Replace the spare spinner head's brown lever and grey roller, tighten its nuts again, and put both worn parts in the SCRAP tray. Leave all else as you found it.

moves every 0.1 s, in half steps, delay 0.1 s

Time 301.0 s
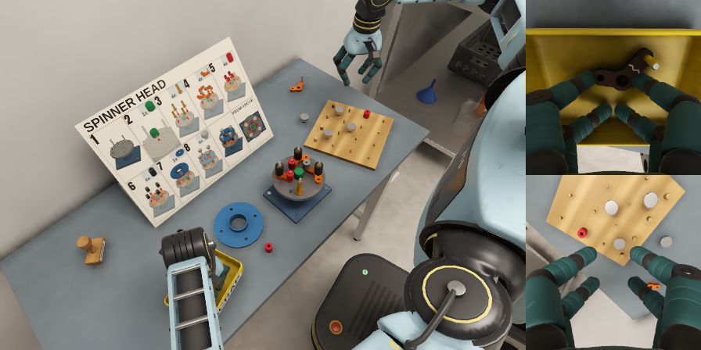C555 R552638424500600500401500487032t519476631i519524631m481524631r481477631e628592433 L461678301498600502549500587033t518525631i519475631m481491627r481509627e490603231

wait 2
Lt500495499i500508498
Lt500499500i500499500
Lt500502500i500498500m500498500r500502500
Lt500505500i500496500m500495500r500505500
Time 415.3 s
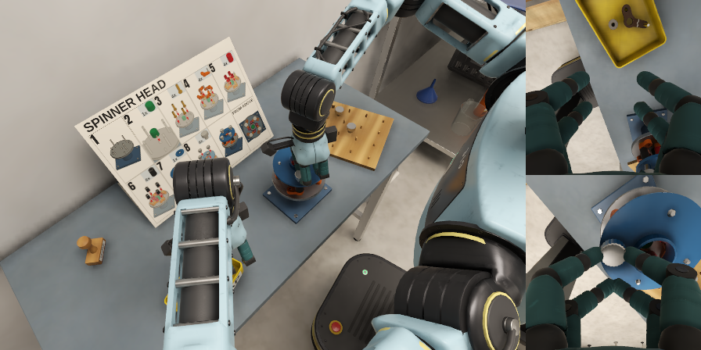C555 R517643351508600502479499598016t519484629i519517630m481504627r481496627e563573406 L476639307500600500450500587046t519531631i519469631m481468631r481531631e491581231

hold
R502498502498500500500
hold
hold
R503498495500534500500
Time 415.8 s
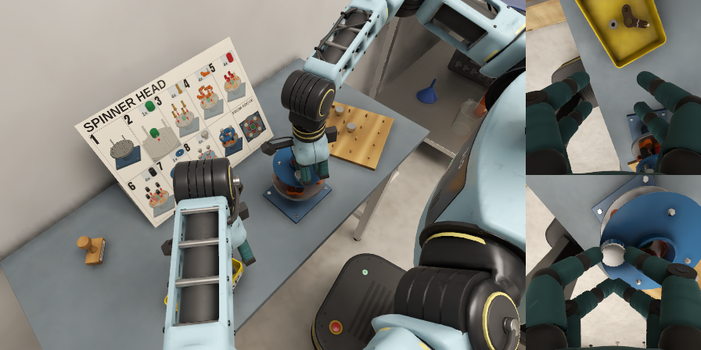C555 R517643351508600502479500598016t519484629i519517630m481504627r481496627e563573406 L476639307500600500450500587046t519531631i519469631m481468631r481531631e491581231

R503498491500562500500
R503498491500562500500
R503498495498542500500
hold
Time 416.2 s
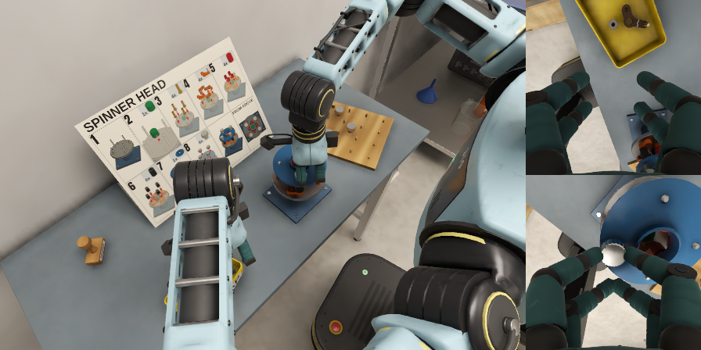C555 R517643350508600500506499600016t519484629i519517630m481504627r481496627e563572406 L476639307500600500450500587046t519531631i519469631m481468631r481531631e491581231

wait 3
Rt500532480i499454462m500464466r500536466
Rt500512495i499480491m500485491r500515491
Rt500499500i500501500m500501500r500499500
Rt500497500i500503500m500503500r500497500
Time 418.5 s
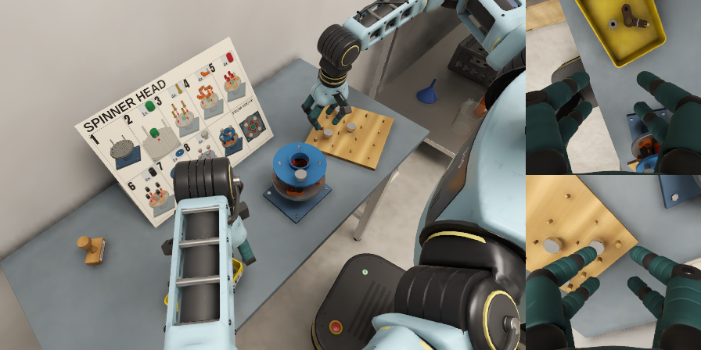C555 R532657405496600506413500451032t519476631i519525631m481524631r481477631e602587433 L476639307500600500450500587046t519531631i519469631m481468631r481531631e491581231

R514532536502442500500
hold
hold
hold
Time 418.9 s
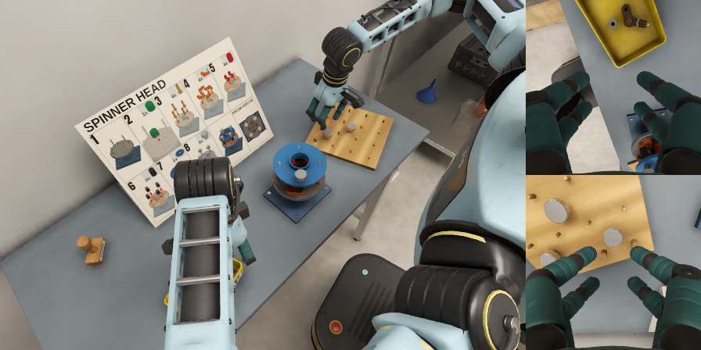C555 R534661410495600505428500431032t519476631i519524631m481524631r481477631e606589434 L476639307500600500450500587046t519531631i519469631m481468631r481531631e491581231

hold
R502500500
hold
R502504500
R502510500500500502500
R502524500e494502499
R502538500
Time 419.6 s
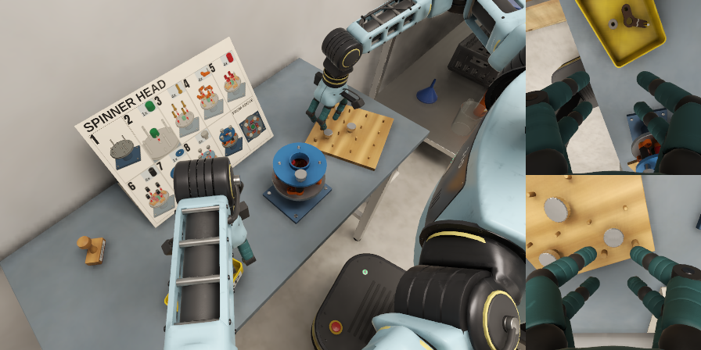C555 R534662410495600506428500431032t519476631i519524631m481524631r481477631e606589434 L476639307500600500450500587046t519531631i519469631m481468631r481531631e491581231

R504550499
R502552500
R502544500
R502530500
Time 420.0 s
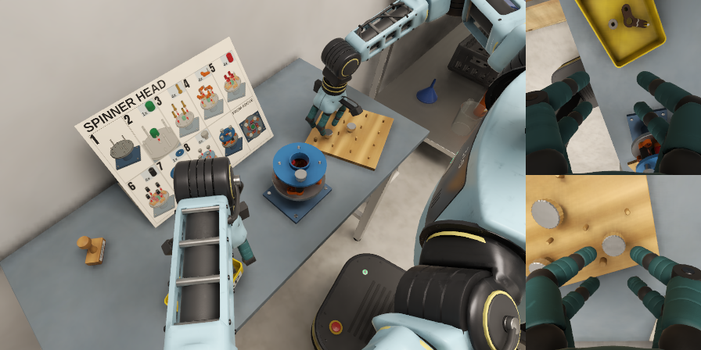C555 R534670410494600506428500431032t519476631i519524631m481524631r481477631e604592434 L476639307500600500450500587046t519531631i519469631m481468631r481531631e491581231

hold
hold
hold
hold
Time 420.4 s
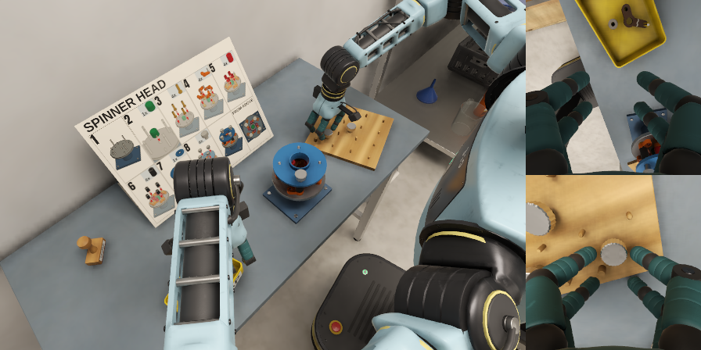C555 R534673410494600506428500431032t519476631i519524631m481524631r481477631e604592434 L476639307500600500450500587046t519531631i519469631m481468631r481531631e491581231

Rt500506500i500495500m500496501r500504501
hold
Rt500506500i500494500m500495500r500504500
Rt500505500i500494500m500494500r500506500
Rt500501499i500498499m500498499r500502499
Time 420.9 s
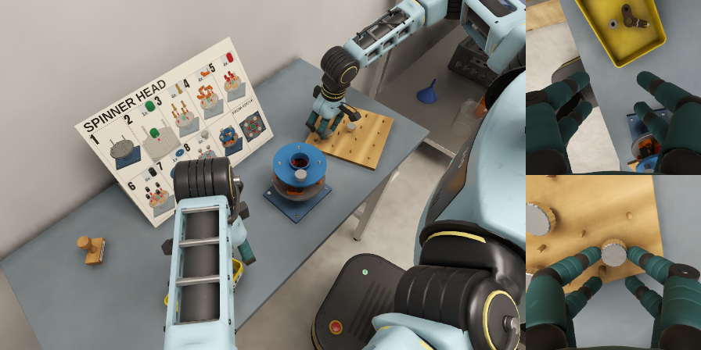C555 R534673410494600506428500431023t519481631i519520631m481520631r481480631e604592434 L476639307500600500450500587046t519531631i519469631m481468631r481531631e491581231

Rt500507498i500490497m500490497r500510497
Rt500512495i500482493m500484493r500516493
Rt500516494i500477490m500479491r500521491
Rr500515493
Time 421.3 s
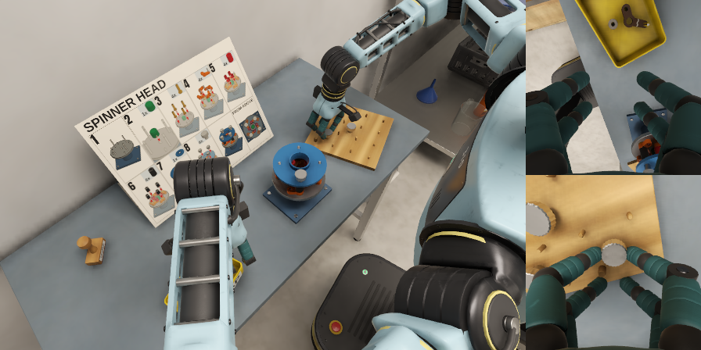C555 R534673410494600506428500431019t519483631i519519631m481509628r481491628e604592434 L476639307500600500450500587046t519531631i519469631m481468631r481531631e491581231

Rt500515494i500476489r500511495
R502494498
R502486498
R499468496500496500500
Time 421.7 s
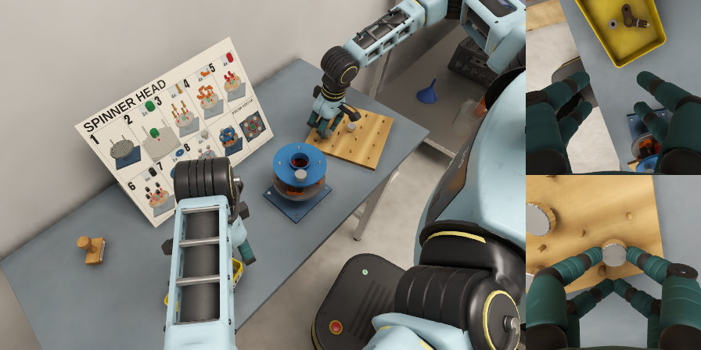C555 R534672410494600506428500431019t519484631i519519631m481506627r481494627e604592434 L476639307500600500450500587046t519531631i519469631m481468631r481531631e491581231

R497450492500486500500
R486432480500458500500
R478420465500426500500e487468496
R466414447500390500500e470464491
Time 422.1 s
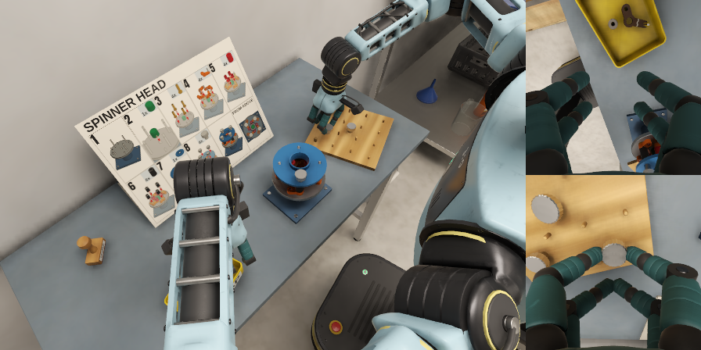C555 R533665408494600505436500423019t519484631i519519631m481506627r481494627e604590434 L476639307500600500450500587046t519531631i519469631m481468631r481531631e491581231

R460410432500364500500e457464487
R458412422500348500500e451466484
R459414416500340500500e444470481
R462420411500338500500e437474476
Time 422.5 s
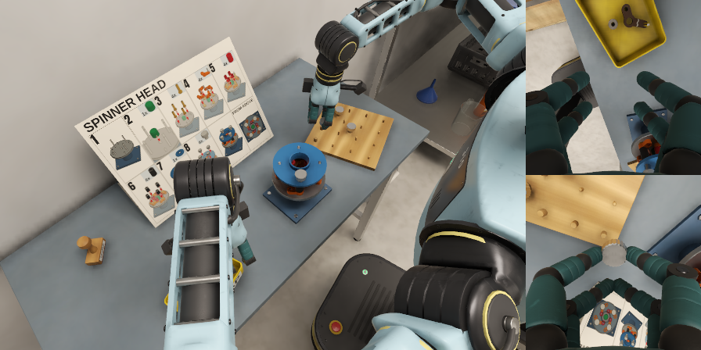C555 R526651398492600500502500400019t519484631i519519631m481506627r481494627e599585432 L476639307500600500450500587046t519531631i519469631m481468631r481531631e491581231

R464426407500336500500e430478471
R463434405498336500500e423486467
R465442405498338500500e420488461
R466448408498342500500e422494459
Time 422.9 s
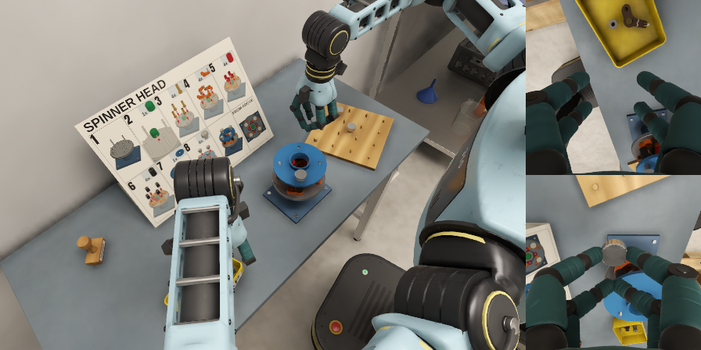C555 R519639382496600493584500446019t519484631i519519631m481506627r481494627e586580427 L476639307500600500450500587046t519531631i519469631m481468631r481531631e491581231

R470454418498350502500e427492456
R476462433498376502500
R484472452498406502500
R493484473498444500500
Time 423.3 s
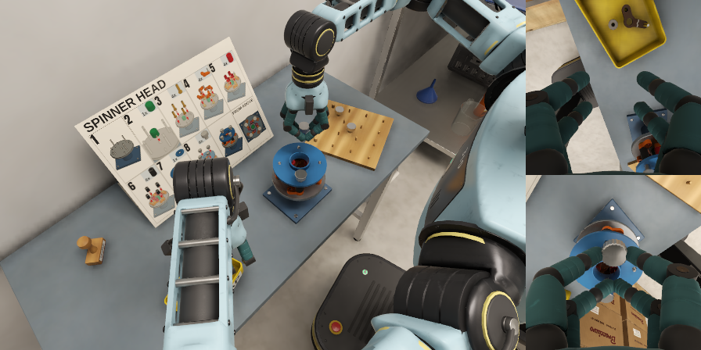C555 R515633371501600492600500509019t519484631i519519631m481506627r481494627e577580422 L476639307500600500450500587046t519531631i519469631m481468631r481531631e491581231

R498492488
R502496498500490500500
R502498500
hold
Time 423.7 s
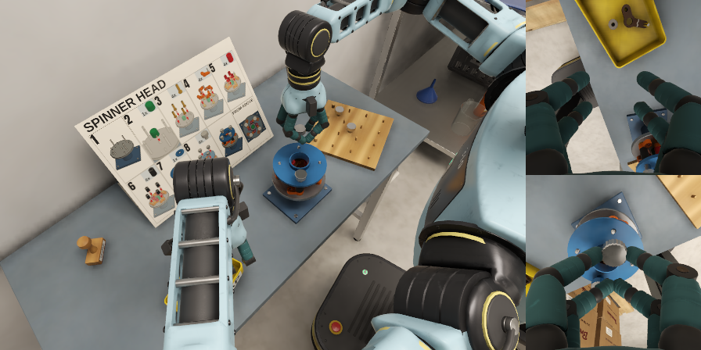C555 R514632369503600492596499527019t519484631i519519631m481506627r481494627e574580420 L476639307500600500450500587046t519531631i519469631m481468631r481531631e491581231

R502500500500500502500
hold
hold
R504502501
R502508502500498500500
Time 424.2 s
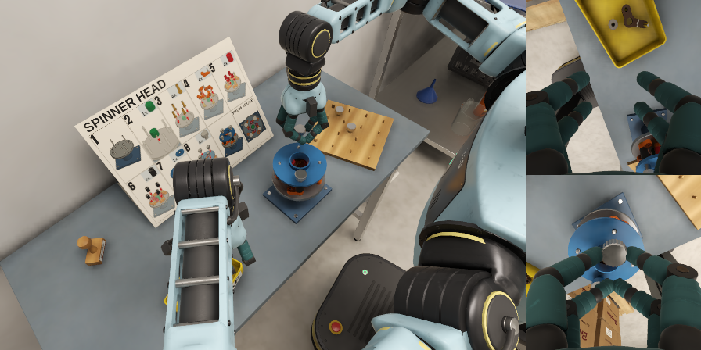C555 R514632369502600492596500527019t519484631i519519631m481506627r481494627e574580420 L476639307500600500450500587046t519531631i519469631m481468631r481531631e491581231

R502522502500496500500
R502536502
R502546500
R502550502
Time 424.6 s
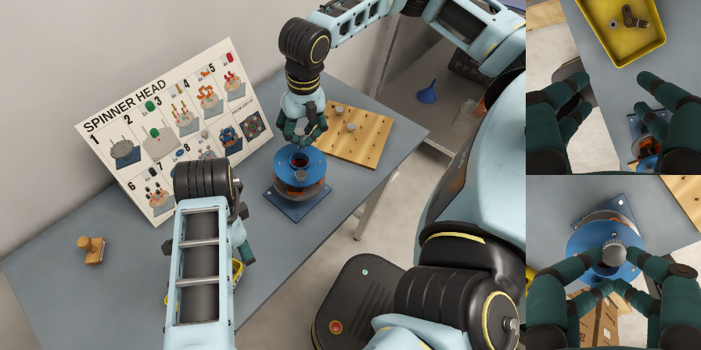C555 R514636369503600492596500528019t519484631i519519631m481506627r481494627e573582420 L476639307500600500450500587046t519531631i519469631m481468631r481531631e491581231

R502540502
R504528501
hold
hold
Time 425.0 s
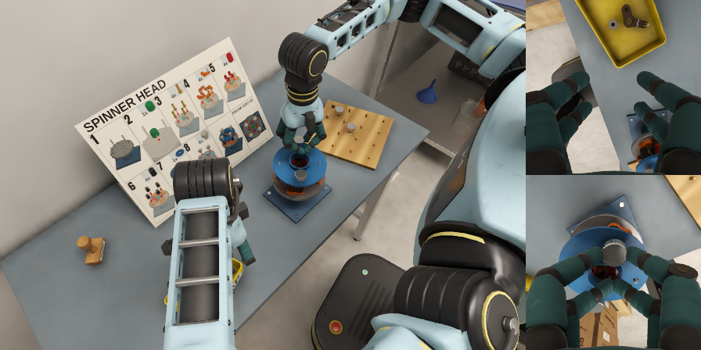C555 R514642369502600492596500528018t519484631i519519631m481506627r481494627e573585420 L476639307500600500450500587046t519531631i519469631m481468631r481531631e491581231

R502502502
R502502502500498500500
hold
hold
R494502501500550500500e500490498
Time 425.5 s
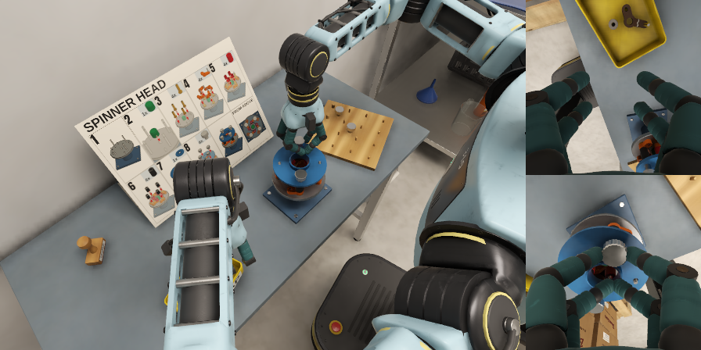C555 R514642369502600492596500529018t519484630i519519631m481506627r481494627e573585420 L476639307500600500450500587046t519531631i519469631m481468631r481531631e491581231

R488502502500600500500
R482502503500642500500e502482498
R481502509498660500500e504484499
R482502513498666500500e504480497
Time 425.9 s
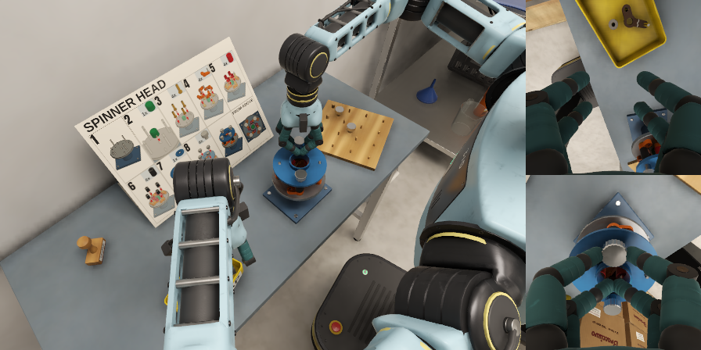C555 R512642369499600492598500481018t518484630i519519631m481506627r481494627e573582420 L476639307500600500450500587046t519531631i519469631m481468631r481531631e491581231

R485502519498668500500e504478497
R490502522500668500500e501480496
R494502523500670500500e501476494
R498502525500670500500e501478494
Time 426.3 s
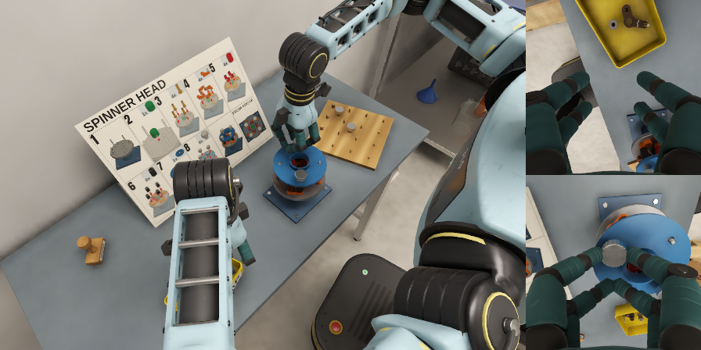C555 R509642372493600496547500412018t518484630i519519631m481506627r481494627e574579419 L476639307500600500450500587046t519531631i519469631m481468631r481531631e491581231

R504502526500670502500e501474492
R510502525500668502500e501478494
R516502522500668500500e501478492
R520502519500668500500e501478492
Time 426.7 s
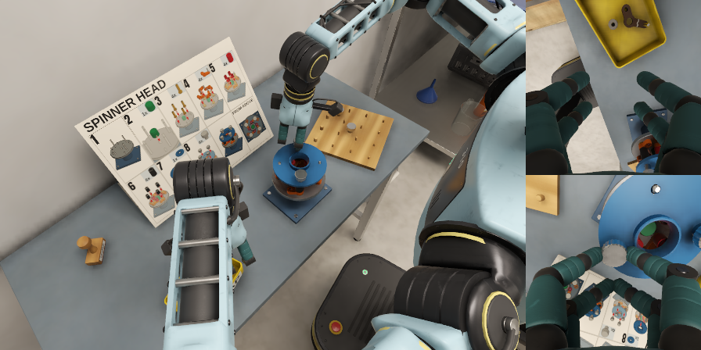C555 R509642375492600504460500408018t518484630i519519631m481506627r481494627e574575418 L476639307500600500450500587046t519531631i519469631m481468631r481531631e491581231

R523502514500668500500e498480490
R526502510500670500500e498480490
R527502503500670500500e498480490
R528502499500670500500e498480488
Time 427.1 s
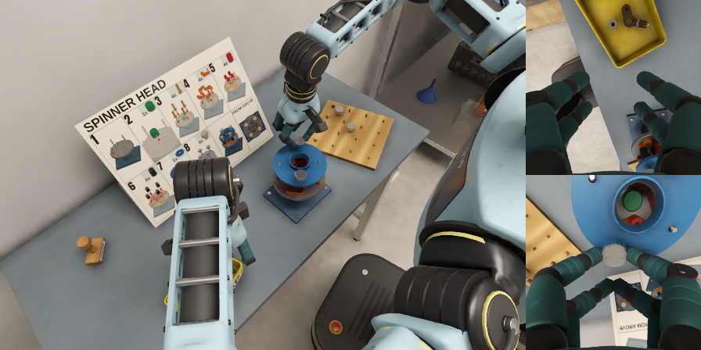C555 R512642378498600508404500474018t518484630i519518631m481506627r481494627e574571417 L476639307500600500450500587046t519531631i519469631m481468631r481531631e491581231

R527502493500668500500e498480488
R524502488502668500500e498480488
R522502484500668500500e496480487
R517500481500670500500e496480487
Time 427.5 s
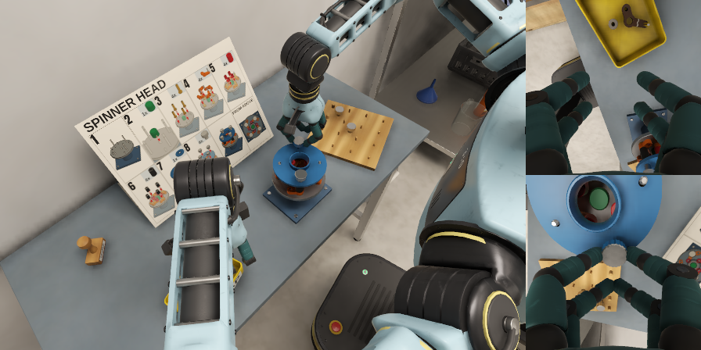C555 R516642377505600506419500559018t518484630i519518631m481506627r481494627e574568415 L476639307500600500450500587046t519531631i519469631m481468631r481531631e491581231

R512500478500670500500e498478486
R506496477500670498500e497478484
R500494478500660498500e499474482
R499494484500618500500
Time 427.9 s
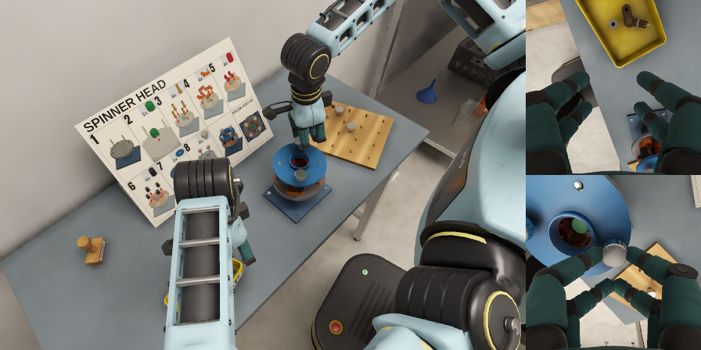C555 R517642373508600500496500600018t518484630i519518631m481506627r481494627e574564413 L476639307500600500450500587046t519531631i519469631m481468631r481531631e491581231

R498496490500570500500t500514495i499475489
hold
hold
R502496500
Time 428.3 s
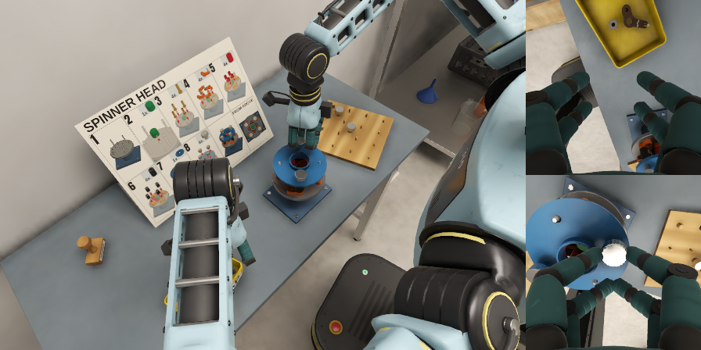C555 R517642372508600497536500593019t518484631i519518631m481506627r481494627e574563412 L476639307500600500450500587046t519531631i519469631m481468631r481531631e491581231

hold
Rt500511496i500481492m500492496r500507496
R502500502500498500500t500504499i500493498m500497499r500503499
R503502504500488500500t500499500i500501500m500501500r500499500
R502500510500448502500t500497500i500503500m500503500r500497500
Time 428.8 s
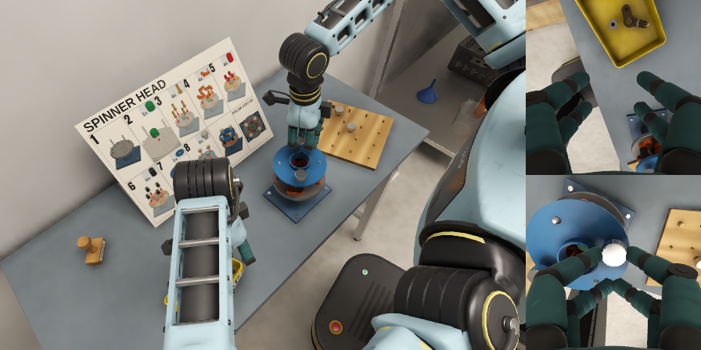C555 R517642372508600497535500594021t518483631i519519631m481507627r481494627e574563412 L476639307500600500450500587046t519531631i519469631m481468631r481531631e491581231

R496498515500400502500t500495500i500505500m500505500r500495500
R493496517500362500500e491524508
R491496518500342500500t500498500i500502500m500506501r500494501e491522506
R490498514500336500500t500499500i500499500m500508503r500492503e493520505
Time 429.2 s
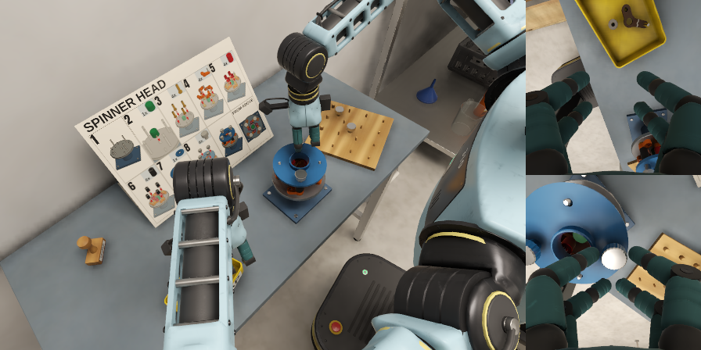C555 R516641374508600502476500597029t518478631i519524631m481511627r481489627e573566413 L476639307500600500450500587046t519531631i519469631m481468631r481531631e491581231

R492498512500334500500i500499500m500509503r500491503e495522509
R492498510500334500500m500508503r500492503e498522511
R491500508500334500500m500506502r500494502e500522512
R491500506500334500500e502520512
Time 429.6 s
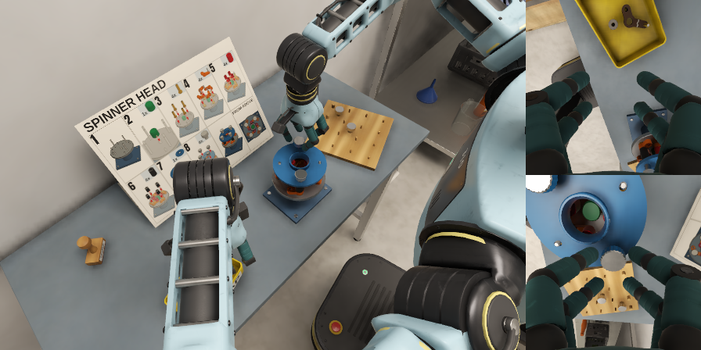C555 R514641376504600507409500542029t518478631i519523631m481520631r481480630e573569415 L476639307500600500450500587046t519531631i519469631m481468631r481531631e491581231

R488500502500332500500e504520513
R489500498500332502500e504522513
R491498495500332502500m500501500r500499500e507522515
R493498493500334502500e507524515
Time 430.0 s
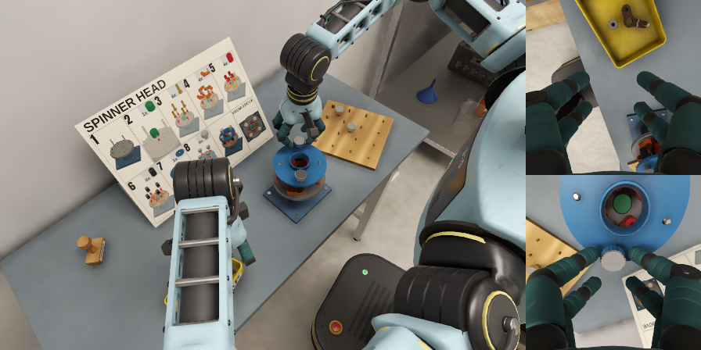C555 R512641376497600507410500456029t518478631i519523631m481522631r481478631e574572417 L476639307500600500450500587046t519531631i519469631m481468631r481531631e491581231

R494498491500334500500e506522513
R496500489500334500500e504524511
R498500488500334500500e504526511
R502500486500332502500e502526510
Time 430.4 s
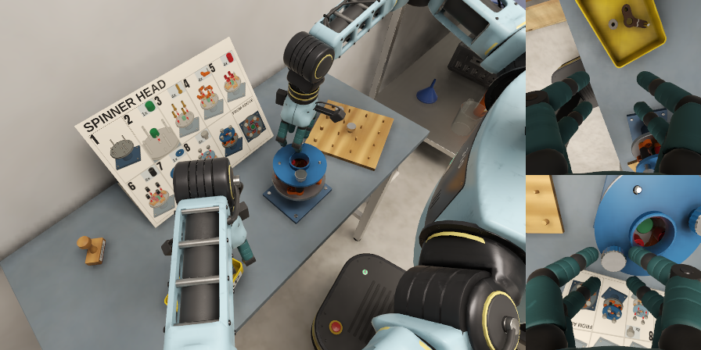C555 R510641374492600502478500402029t518478631i519523631m481522631r481478631e575576419 L476639307500600500450500587046t519531631i519469631m481468631r481531631e491581231

R504500487500332502500e502528510
R508498486500332502500e499528508
R510500488500334500500e497526505
R512500486500334500500e492526501
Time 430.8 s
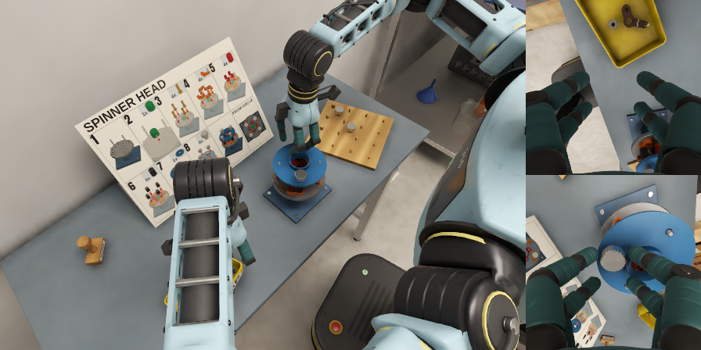C555 R511641372494600495562500422029t518478631i519523631m481522631r481478631e575580421 L476639307500600500450500587046t519531631i519469631m481468631r481531631e491581231

R513504483500334500500e489522498
R518504485500332502500e489524498
R520504488500340502500e491518497
R517502495500382500500
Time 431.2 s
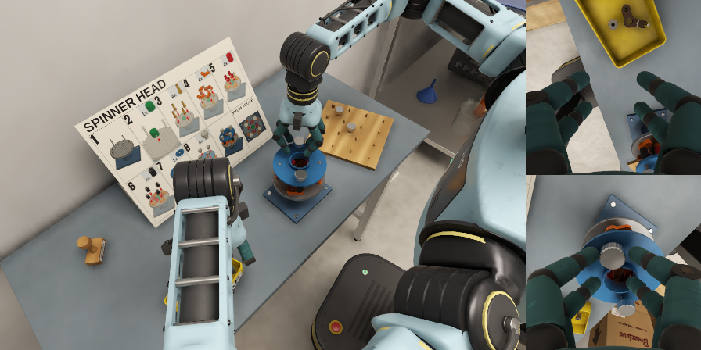C555 R513642369500600492600500499029t518478631i519523631m481522631r481478631e574583421 L476639307500600500450500587046t519531631i519469631m481468631r481531631e491581231

R512500498500432500500
hold
hold
hold
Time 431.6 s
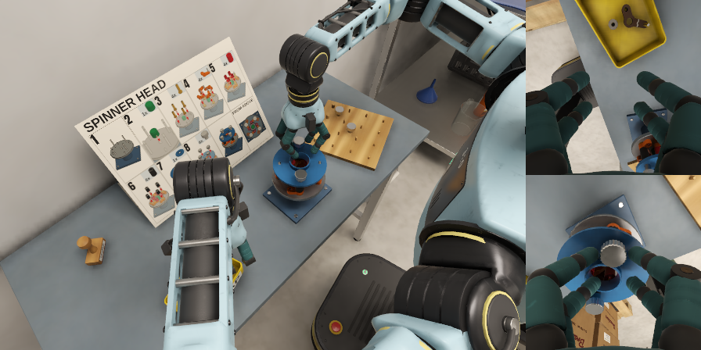C555 R514642369503600492596500529029t518478631i519523631m481522631r481478631e573584420 L476639307500600500450500587046t519531631i519469631m481468631r481531631e491581231

hold
Rt500505500i500495500m500495500r500505500
R502498502498502500500
Rt500505500i500495500m500495500r500505500
R502498500500512500500t500501500i500499500m500499500r500501500
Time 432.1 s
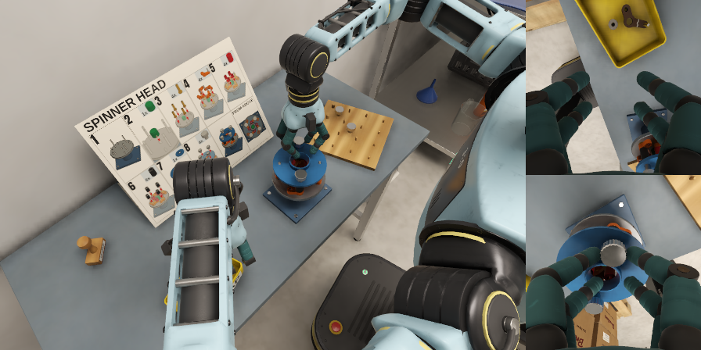C555 R514642369503600492596500528022t518481631i519520631m481518631r481482631e573584420 L476639307500600500450500587046t519531631i519469631m481468631r481531631e491581231

R496500499500552500500t500518492i500473487m500474488r500525488
R488500500500600500500t500533480i500453466m500455467r500544467e500492498
R482500503500638500500t501540470i500448449m500451451r500549451e502484498
R481498507500658500500t501537474i500450454m500463464r500537464e501478496
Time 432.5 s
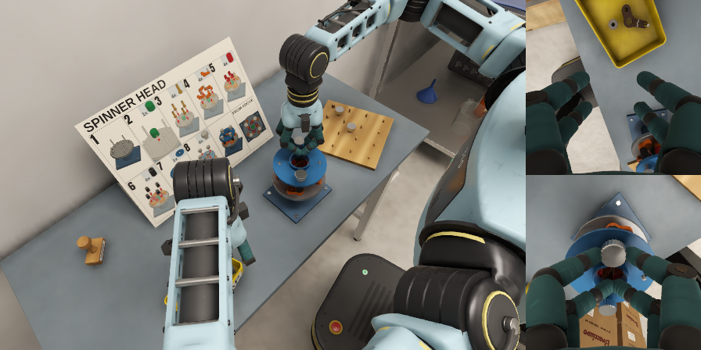C555 R513642369500600491600500499018t518484630i519517631m481505626r481495626e573584420 L476639307500600500450500587046t519531631i519469631m481468631r481531631e491581231

R482498511500664502500t501536476i500450456m500464466r500536467e501478496
R485498517500666502500e501478496
R489498520500666502500t499535477e499480494
R494498523500668500500m500464467e499476492
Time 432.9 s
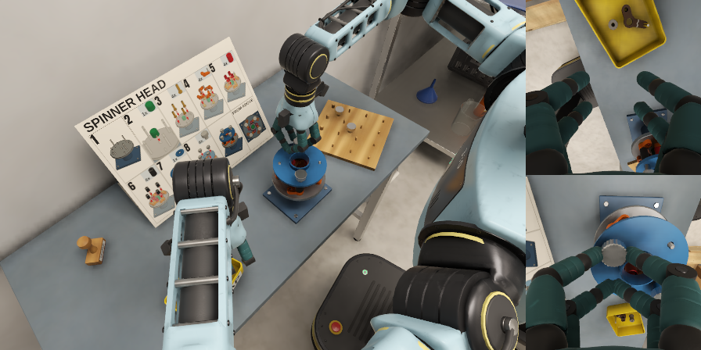C555 R509642371493600495555500416017t519484630i519517631m481504626r481495626e574580420 L476639307500600500450500587046t519531631i519469631m481468631r481531631e491581231

R498498525500668500500e499476492
R504498524500668500500i500451457m500465467r500535468e498476490
R508498523502666500500e498476490
R514498522502666500500t501534478i500451458m500465468r500535469e498478490
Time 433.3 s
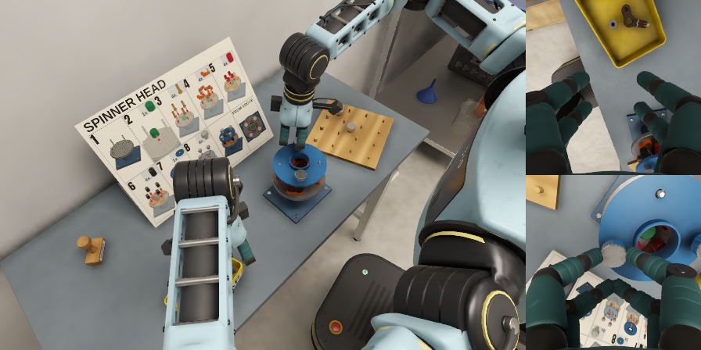C555 R508642375492600502469500405017t518484630i519517631m481504626r481495626e574576419 L476639307500600500450500587046t519531631i519469631m481468631r481531631e491581231

R518498519502666500500e498478490
R521498515500668500500e498478490
R524498510500668500500e498478490
R527498505500668500500e498480490
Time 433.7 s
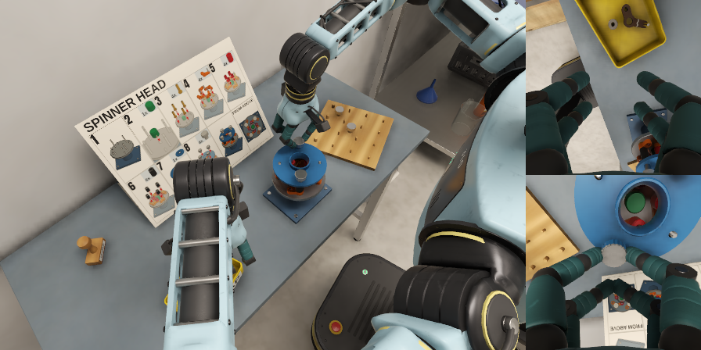C555 R511642378497600508407500464017t519484630i519517631m481504626r481495626e574573417 L476639307500600500450500587046t519531631i519469631m481468631r481531631e491581231

R526498500500666500500e498480490
R525498494500666500500e498482490
R525498490500666498500e498482490
R522498484500668498500e498482488
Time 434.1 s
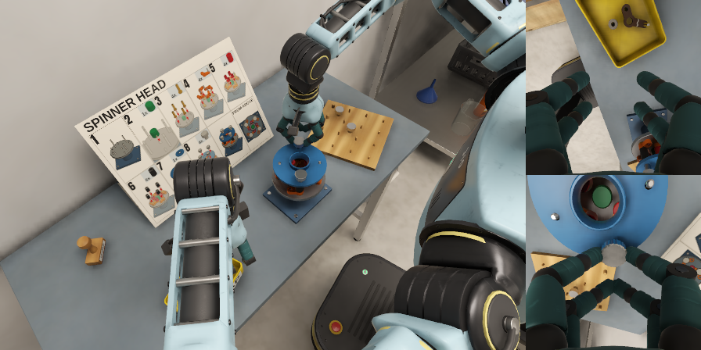C555 R515642377504600507413500550017t519484630i519517631m481504626r481495626e574570416 L476639307500600500450500587046t519531631i519469631m481468631r481531631e491581231

R517498481500668498500e498480488
R512498478500668500500e500480488
R508498476500668500500t500534479i500451459m500466469r500534470e500478488
R502498477500658500500e502478487
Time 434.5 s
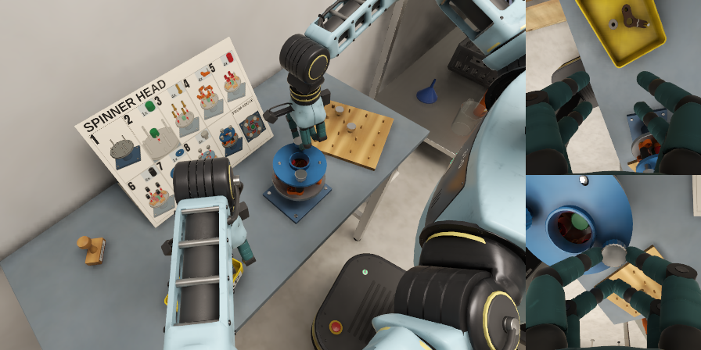C555 R517642374508600502485500599017t519484630i519517631m481504626r481495626e574566414 L476639307500600500450500587046t519531631i519469631m481468631r481531631e491581231

R499498484498618500500e500484490
hold
hold
hold
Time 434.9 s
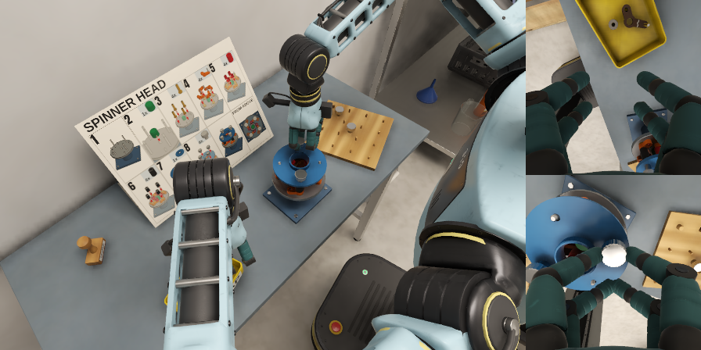C555 R517642372508600497534500594017t519484630i519517631m481504626r481495626e574564413 L476639307500600500450500587046t519531631i519469631m481468631r481531631e491581231

hold
hold
Rt500526486i501459473m500472479r500527480
R503498504500490500500t500510497i500484494m500490495r500510495
R499496508500448502500t500499500i500501500m500501500r500499500
